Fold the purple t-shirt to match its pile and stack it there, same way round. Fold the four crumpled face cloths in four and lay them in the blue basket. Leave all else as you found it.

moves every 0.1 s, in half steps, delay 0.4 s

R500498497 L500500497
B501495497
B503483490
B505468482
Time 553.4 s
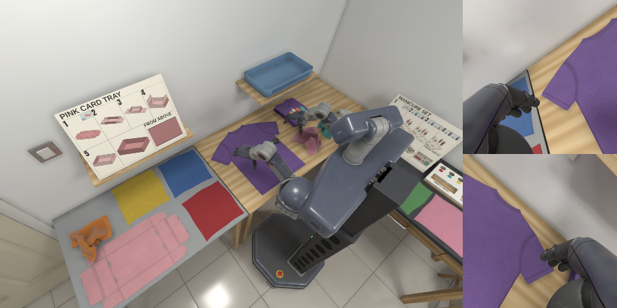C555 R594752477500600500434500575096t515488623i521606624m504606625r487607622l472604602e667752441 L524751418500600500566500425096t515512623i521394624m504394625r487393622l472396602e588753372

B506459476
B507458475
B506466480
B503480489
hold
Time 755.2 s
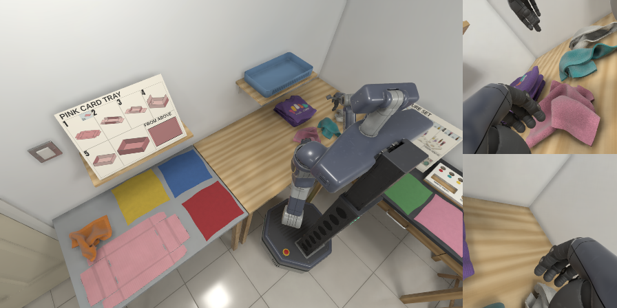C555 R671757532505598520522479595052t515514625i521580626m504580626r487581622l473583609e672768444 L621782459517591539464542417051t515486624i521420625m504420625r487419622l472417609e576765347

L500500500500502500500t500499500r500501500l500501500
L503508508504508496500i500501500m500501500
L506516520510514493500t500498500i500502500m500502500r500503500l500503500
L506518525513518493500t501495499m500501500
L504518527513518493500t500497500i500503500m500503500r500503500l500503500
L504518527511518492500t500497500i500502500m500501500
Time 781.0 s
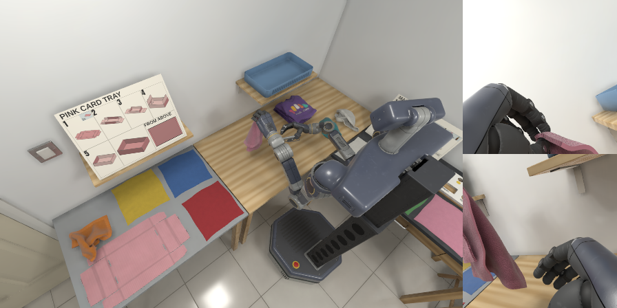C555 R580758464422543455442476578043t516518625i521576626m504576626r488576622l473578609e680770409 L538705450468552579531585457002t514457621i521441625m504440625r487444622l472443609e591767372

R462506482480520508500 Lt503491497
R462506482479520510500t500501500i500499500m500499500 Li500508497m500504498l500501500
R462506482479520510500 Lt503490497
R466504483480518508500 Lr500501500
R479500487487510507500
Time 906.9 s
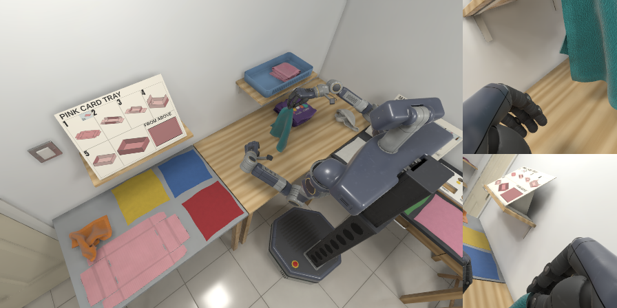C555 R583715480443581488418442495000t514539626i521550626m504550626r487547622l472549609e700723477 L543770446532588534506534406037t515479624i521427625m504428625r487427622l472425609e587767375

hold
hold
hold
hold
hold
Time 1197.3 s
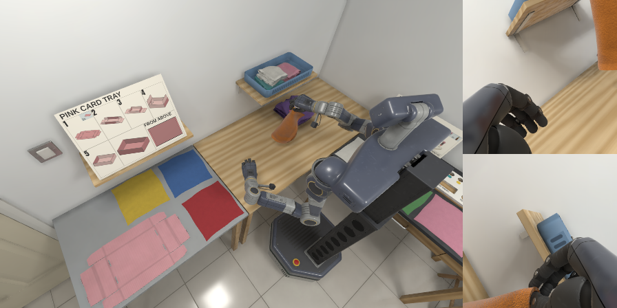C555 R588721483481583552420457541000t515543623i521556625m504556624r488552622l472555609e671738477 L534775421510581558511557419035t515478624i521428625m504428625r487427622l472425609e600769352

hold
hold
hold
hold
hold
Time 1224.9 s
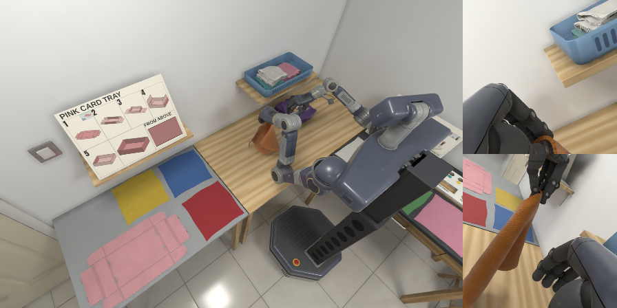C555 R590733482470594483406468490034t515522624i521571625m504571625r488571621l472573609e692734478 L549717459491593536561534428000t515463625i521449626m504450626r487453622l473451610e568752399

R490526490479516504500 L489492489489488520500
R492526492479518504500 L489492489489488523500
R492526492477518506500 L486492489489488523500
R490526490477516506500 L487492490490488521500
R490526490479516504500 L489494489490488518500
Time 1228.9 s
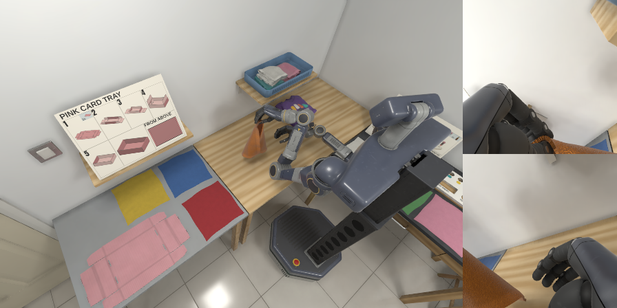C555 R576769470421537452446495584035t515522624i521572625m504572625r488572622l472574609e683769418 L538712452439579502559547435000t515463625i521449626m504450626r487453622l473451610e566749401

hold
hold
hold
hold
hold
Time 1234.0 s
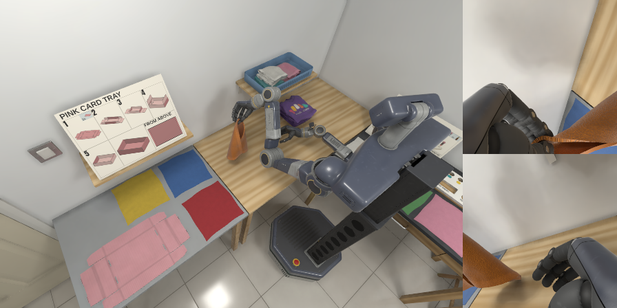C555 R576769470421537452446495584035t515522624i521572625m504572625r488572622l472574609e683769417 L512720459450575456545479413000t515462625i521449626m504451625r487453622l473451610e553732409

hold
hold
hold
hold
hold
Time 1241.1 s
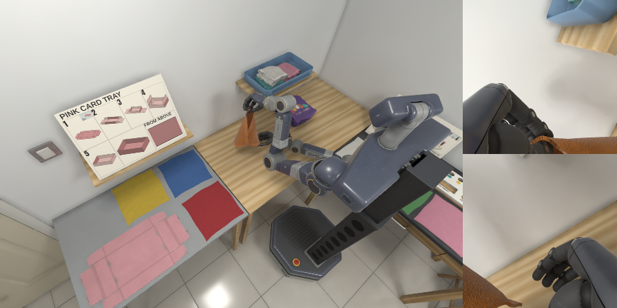C555 R546783475406530484482496598035t515522624i521572625m504572625r488572622l472574609e667769420 L526704463446584506529525408000t515462625i521449626m504451625r487453622l473451610e558737408

R494502492500512503500
R496504490500514503500
R494506486499514501500
R492506486500518503500e425450422
R489506486499522504500e408428419
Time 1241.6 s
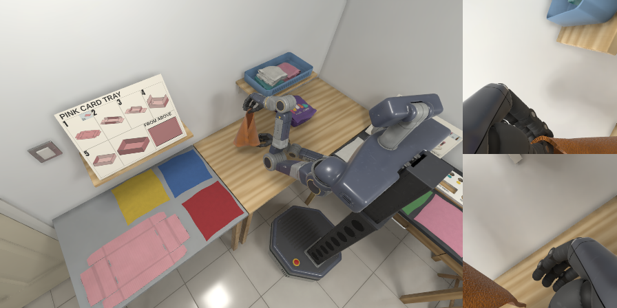C555 R544783474404527495493496600035t515522624i521572625m504572625r488572622l472574609e658766406 L526704463446584506529525408000t515462625i521449626m504451625r487453622l473451610e558737408

R484508482497518503500e417428442
R479504493499510501500
R476500504
R476498507
R476498504
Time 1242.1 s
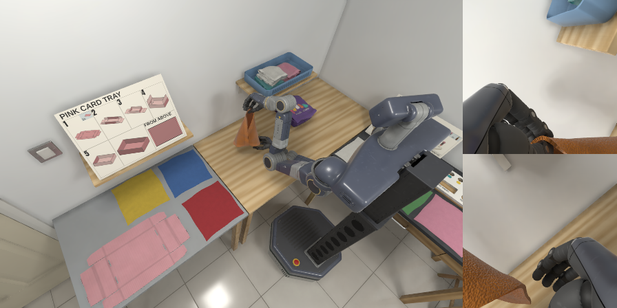C555 R540785470403524509508496600035t515522624i521572625m504572625r488572622l472574609e639752387 L525703463446584506529525408000t515462625i521449626m504451625r487453622l473451610e558737408

R475500503
R479498501
hold
hold
hold
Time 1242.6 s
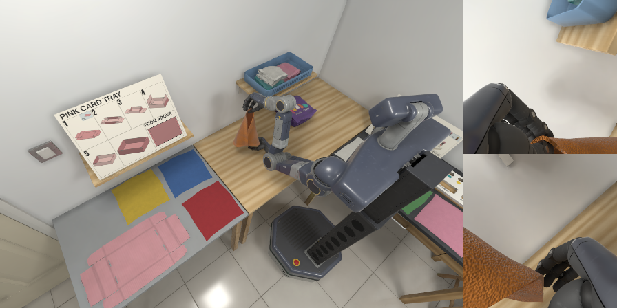C555 R532785471403524510509497599035t515522624i521572625m504572625r488572622l472574609e630746390 L525704463446584506529525408000t515462625i521449626m504451625r487453622l473451610e558737408

hold
hold
hold
R503500500
hold
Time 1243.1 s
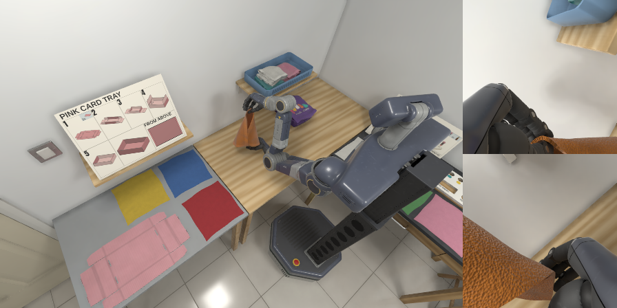C555 R531785471403524510509497599035t515522624i521572625m504572625r488572622l472574609e629745391 L525704463446584506529525408000t515462625i521449626m504451625r487453622l473451610e558737408

hold
R503498500
hold
hold
hold
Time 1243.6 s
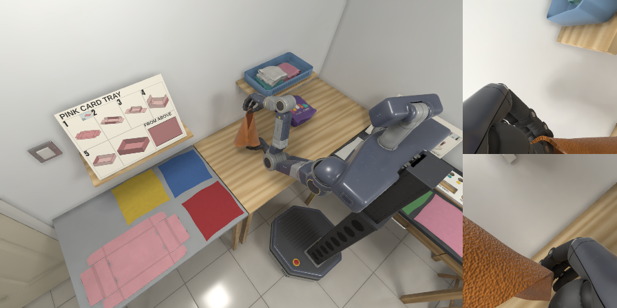C555 R531785472403524510509497599035t515522624i521572625m504572625r488572622l472574609e629746391 L525704463446584506529525408000t515462625i521449626m504451625r487453622l473451610e558737408

hold
Rt500504500i500496500m500495500r500495500l500495500
hold
Ri500496500m500495500r500495500l500495500
Rt500503500i500496500m500495500r500495500l500495500
Rt500503500i500496500m500495500r500495500l500495500
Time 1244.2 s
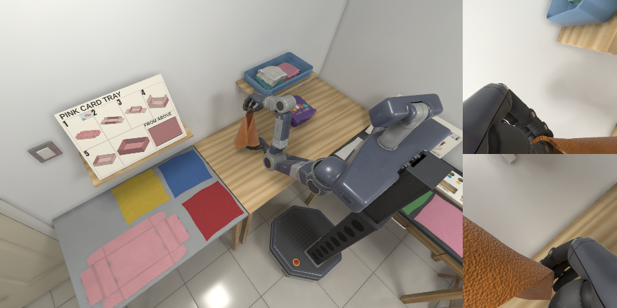C555 R531785472404524510510497599035t515522624i521572625m504572625r488572622l472574609e629746391 L525704463446584506529525408000t515462625i521449626m504451625r487453622l473451610e558737408

Rt500503500i500496500m500495500r500495500l500495500
Rt500503500i500496500m500495500r500495500l501495500
Rt500504500i500496500m500495500r500495500l501495500
Ri500496500m500495500r500495500l500495500
Rt500504500i500496500m500495500r500495500l500495500
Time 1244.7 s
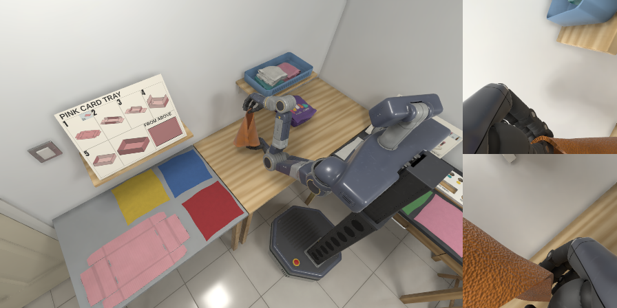C555 R531785472404524510509497599022t515528624i521565625m504564625r488564622l472566609e629746391 L525704463446584506529525408000t515462625i521449626m504451625r487453622l473451610e558737408

Rt500504500i500496500m500495500r500495500l500495500
Rt500504500i500495500m500495500r500495500l500495500
Rt500504500i500495500m500495500r500495500l500495500
Rt500504500i500495500m500495500r500495500l500495500
Rt500504500i500495500m500494500r500495500l500495500
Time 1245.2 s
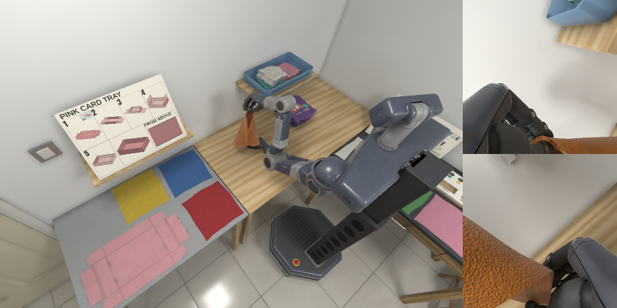C555 R531785472403524510509497599010t515533624i521559625m504556625r488556622l472558609e629746391 L525704463446584506529525408000t515462625i521449626m504451625r487453622l473451610e558737408

Rt500505500i500495500r500496500
Rt500507500i500494499
Rt500504499i500496499
Rt501512496i499494498m501495497
Rt502519493i499490496m501493496
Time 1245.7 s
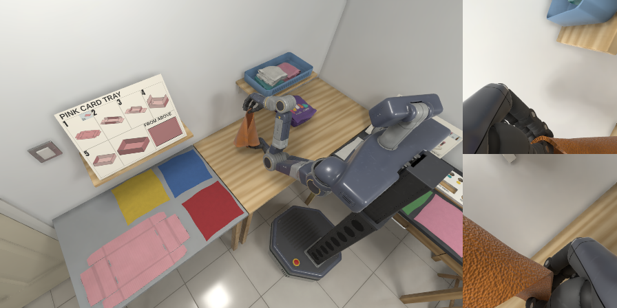C555 R531785472404524510509497599001t515535625i521553626m504550627r487549622l472550609e629746391 L525704463446584506529525408000t515462625i521449626m504451625r487453622l473451610e558737408

Rt502524492i498488496m501492496
Rt502523492
hold
hold
R511498494499498499500 L497498500504498499500
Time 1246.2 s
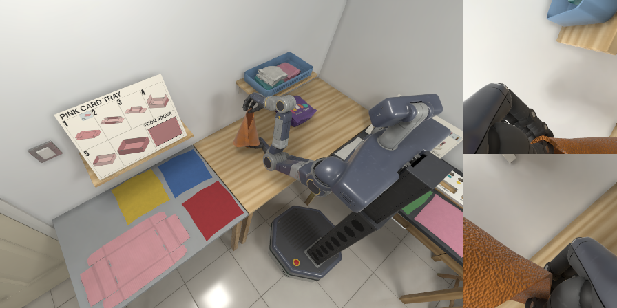C555 R531785472403524510509497599000t515536625i521550626m504550627r488547622l472549609e629746391 L525704463446584506529525408000t515462625i521449626m504451625r487453622l473451610e558737408

R518498487496494499500 L490498501506498494500
R523496483494492497500 L486500503507498493500
R524494484494492497500 L484500504508498492500
R525492483493490496500 L483502503510496490500
R528492480492488497500 L480502503510496490500
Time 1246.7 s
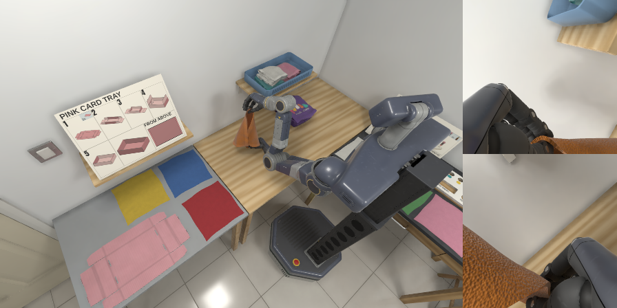C555 R533785470404525508507498600000t514537625i520550625m504550627r488547622l472549609e633748389 L524704463448585508530527409000t515462625i521449626m504451625r487453622l473451610e558737408

R530490479492488497500 L482504504510496490500
R531488477492488497500 L479504504511496489500
R531486475490488496500 L479506504513496487500
R531486475492486494500 L477510503513496487500
R531484475490486496500 L476512504513496487500
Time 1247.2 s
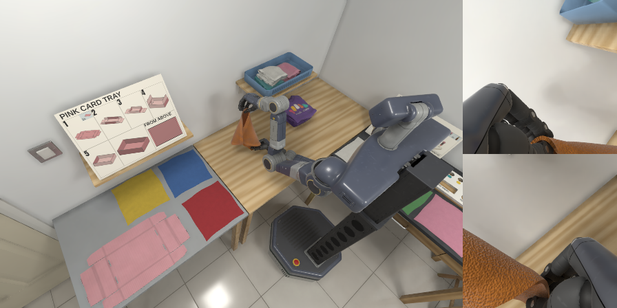C555 R540784465404529497498505600000t514536625i520550625m504550627r488547622l472549609e650760392 L519705464455588513536531412000t515462625i521449626m504450625r487453622l473451610e557738407

R534482475490486496500 L476512504513496487500
R533480473490486496500 L477514503513496484500
R531480472489484494500 L479516504513496484500
R531478472489484494500 L479518504514496486500
R530474473490484496500 L479520501514496486500
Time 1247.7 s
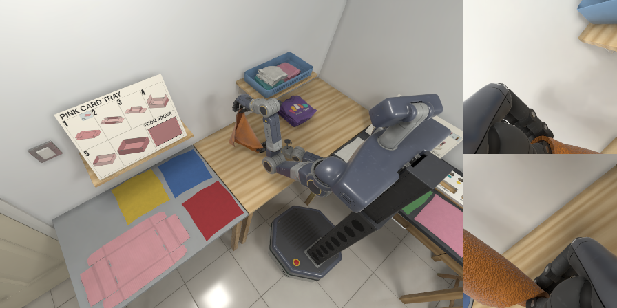C555 R547780459407532484488514598000t514536625i520550625m504550627r488547622l472549609e668768404 L513708466465591522543536417000t515462625i521449626m504450625r487453622l473451610e557739406

R530472473490484496500 L482522501514494486500
R528472475489486494500 L482524501514494486500
R525472475489486494500 L483526503514496486500
R524470476492484494500 L483524500514496486500
R523470477492484494500 L484526499511496486500
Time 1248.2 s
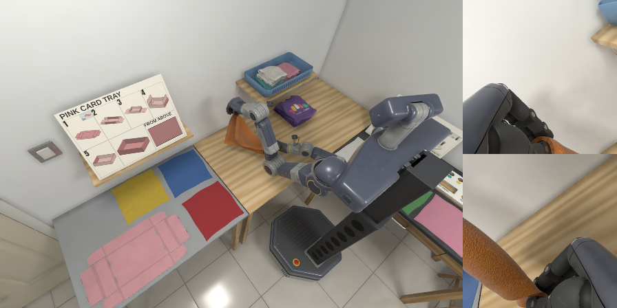C555 R556774450412534466474526593000t514536625i520550625m504550627r488547622l472549609e678769412 L506714468479592533552539425000t515463625i521449626m504451625r487453622l473451610e558743404

R521470476490486496500 L487526499511496486500
R520468477490486496500 L489528500513494487500
R517468480490486496500 L492526500513494487500
R516470482490486496500 L493526499513496487500
R514472483490488496500 L494526497511498489500
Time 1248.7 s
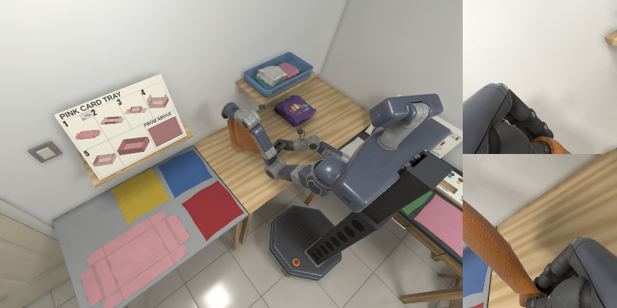C555 R563766443420534451463536586000t514536625i520550625m504550627r488547622l472549609e679769412 L502721469490590543561540431000t515463625i521449626m504451625r487453622l473451610e560747401

R511472483492488494500 L494526497510496487500
R510474484493488496500 L496522496510496487500
R510476487493490496500 L499522496510496490500
R510476487493492496500 L499520496508496492500
R508478489494492497500 L500518497507498493500
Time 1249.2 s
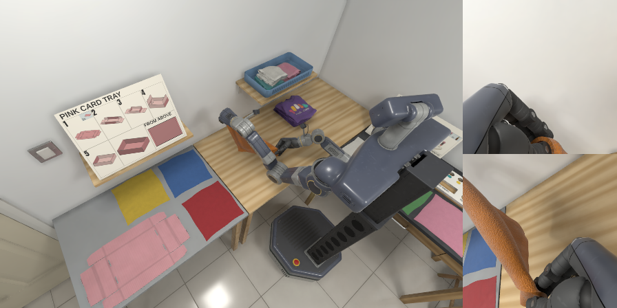C555 R566759438427533440456545578000t514536625i520550625m504550627r488547622l472549609e672769409 L500728469498585552568539438000t515463625i521449626m504451625r487453622l473451610e564751397

R504482490496492499500 L500516497506498494500
R503490494497494500500
R503496497 L501502499501500499500
hold
hold
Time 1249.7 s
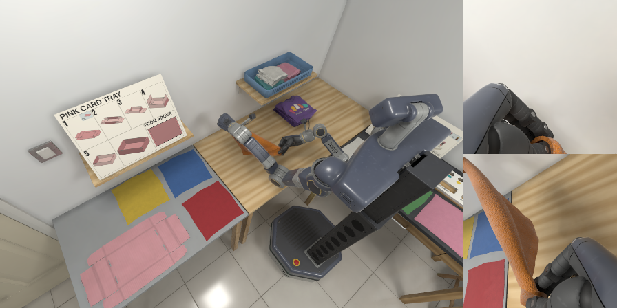C555 R568752434434531431451551570000t514536625i520550625m504550627r488547622l472549609e664767407 L499734469504581559573538443000t515463625i521449626m504451625r487453622l473451610e566754395

hold
hold
L503496500
L504496501
hold
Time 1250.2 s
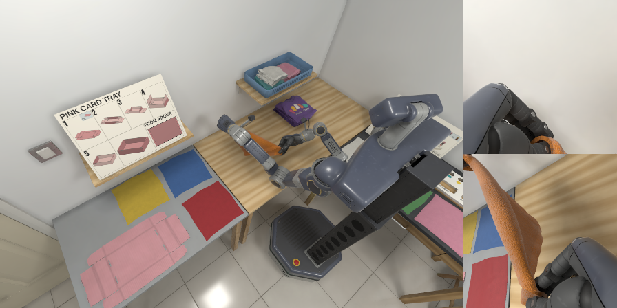C555 R569751434435531430450552569000t514536625i520550625m504550627r488547622l472549609e663767407 L499735469505580559574537444000t514463625i521449626m504451625r487453622l473451610e567754394

hold
hold
hold
hold
hold
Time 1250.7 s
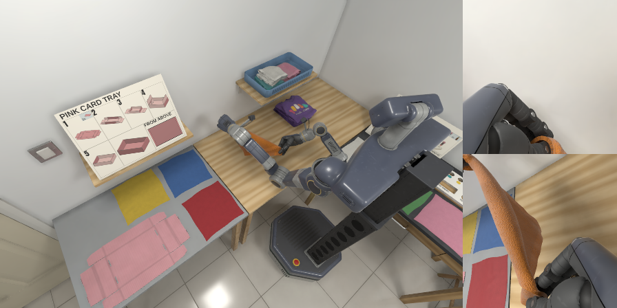C555 R568752434435531430450552570000t514536625i520550625m504550627r488547622l472549609e663767407 L499735469505580559574537443000t514463625i521449626m504451625r487453622l473451610e567754394

hold
hold
hold
R500508500501500501500 L504490499497500503500
R496518501503498503500 L504482499494498503500
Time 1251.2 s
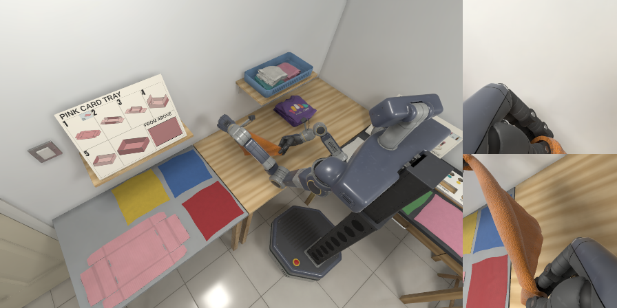C555 R569752434435531430450552570000t514536625i520550625m504550627r488547622l472549609e663767407 L499735469505580559574537443000t514463625i521449626m504451625r487453622l473451610e567754394

R493524504504498504500 L504478499493496504500
R492526506506496506500 L506478500493496504500
R490528504507496507500 L507476499492498506500
R487530507507496507500 L508474497490498507500
R484532507506496508500 L508472497490496507500
R483532508506496508500 L511472497490496507500
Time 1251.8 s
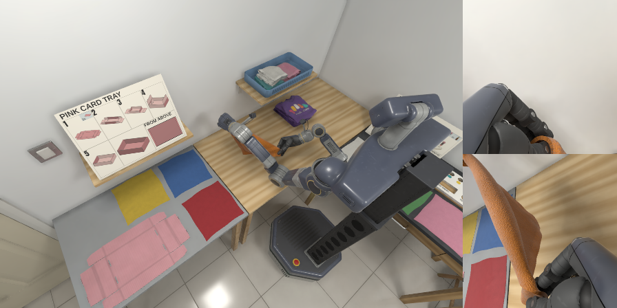C555 R567756435435531430448549570000t514536625i520550625m504550627r488547622l472549609e666768408 L499732469502583556574537443000t514463625i521449626m504451625r487453622l473451610e565752397

R482534510507496507500 L513472496489496506500
R480534511508494508500 L514472494489496506500
R477534511508494508500e477496492 L516472493487496507500
R475534514508496508500 L516472493489496508500
R473534513508494508500 L518472493489496508500
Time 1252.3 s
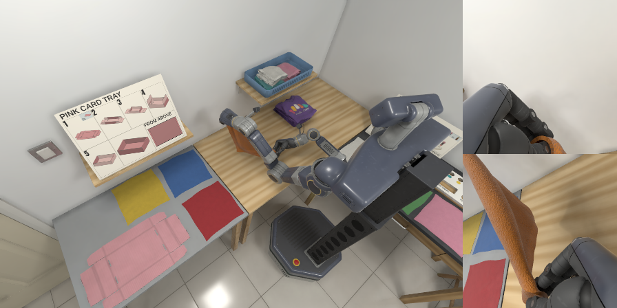C555 R562766438436531429441540570000t514537625i520550625m504550627r488547622l472549609e667768409 L501724468494588547573536442000t515463625i521449626m504451625r487453622l473451610e563748400

R472532514510494510500 L523474492487496507500
R469530514510494510500 L523476492486496508500
R467530516508494508500 L524478490486496508500
R466528517508496508500 L525480489487496507500
R466526517510496510500 L525480489487496507500
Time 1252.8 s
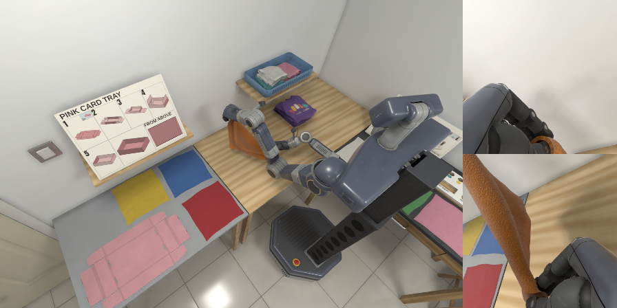C555 R555774441438531428434530569000t515537625i520550625m504550627r488547622l472549609e660767408 L505718466487592538573534441000t515463625i521449626m504451625r487453622l473451610e562744404

R466524517510494510500 L525482489487496507500
R465522518508494508500 L528486489487494507500
R466520520508496508500 L528488489487494507500
R467516518508496508500 L527488487489496508500
R467514516508494506500 L525490489489498508500
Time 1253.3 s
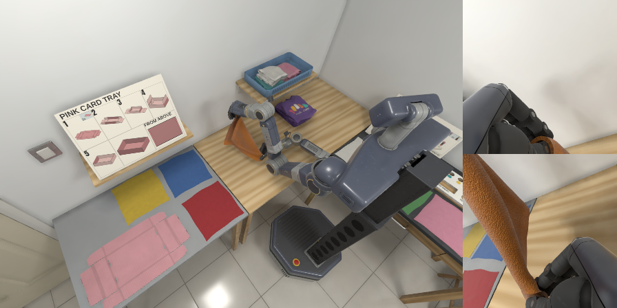C555 R544783446439532427428517567000t515537625i520550625m504550627r488547622l472549609e649763410 L511712462478595524573532440000t515463625i521449626m504450625r487453622l473451610e561741407

R467512516508496506500 L525494489489496506500
R469510517507496507500 L525496489489496506500
R470508516507496507500 L524496490492496506500
R473506513507496507500 L523496492492498506500
R476506513506496506500 L521498490490498504500
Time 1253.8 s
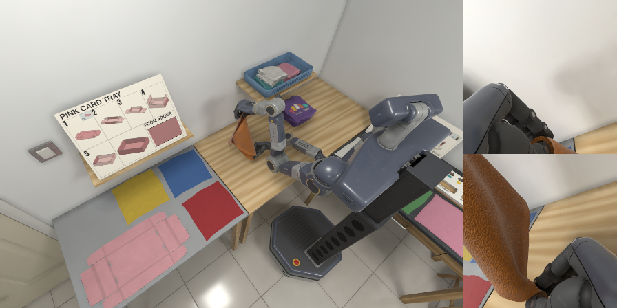C555 R535788451441533426424508564000t515537625i520550625m504550627r488547622l472549609e638758417 L517710459471595514573531439000t515463625i521449626m504450626r487453622l473451610e562740409

R477504511506498506500 L520498492492498503500
R482502510504498504500 L518500493494498503500
L511500494497498503500
R500498500
hold
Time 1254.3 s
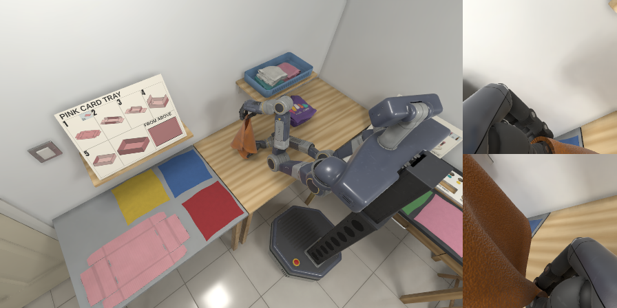C555 R527790455442533426421499561000t515537625i520550625m504550627r488547622l472549609e630751426 L522710457466594504574529439000t515463625i521449626m504450626r487453622l473451610e563740409

hold
hold
hold
hold
R503498500501500501500
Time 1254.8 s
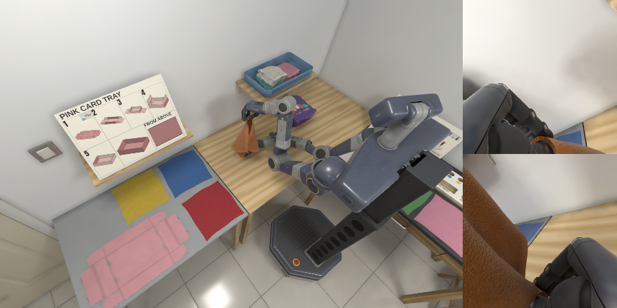C555 R525791456442534426421497561000t515537625i520550625m504550627r488547622l472549609e629750429 L524710456465594502574529439000t515463625i521449626m504450626r487453622l473451610e564740409

hold
hold
hold
hold
hold
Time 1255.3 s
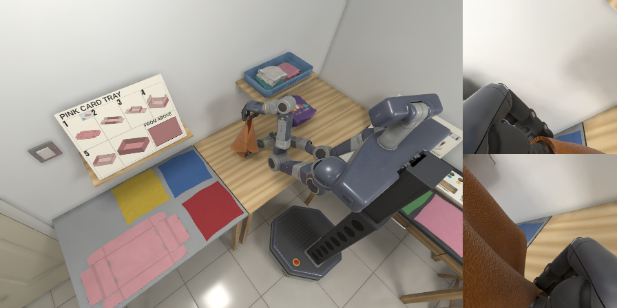C555 R525791456442534426421497561000t515537625i520550625m504550627r488547622l472549609e629750429 L524710456465594502574529439000t515463625i521449626m504450626r487453622l473451610e564740409

hold
hold
hold
hold
hold
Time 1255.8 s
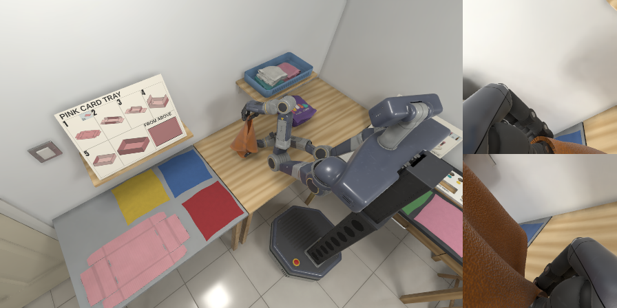C555 R525791456442534426421496561000t515537625i520550625m504550627r488547622l472549609e629750429 L524710456465594502574529439000t515463625i521449626m504450626r487453622l473451610e564740409

hold
hold
hold
hold
hold
